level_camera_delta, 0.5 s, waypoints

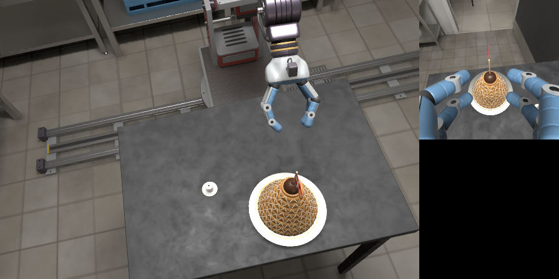R 115 737 448, 7 66 -74, -100 0 -10, 50, tips 18 -33 146, 18 33 146, -18 33 146, -18 -33 146. Camera 1075, -8 87 49, 100 10 0

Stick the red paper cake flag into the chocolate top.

done
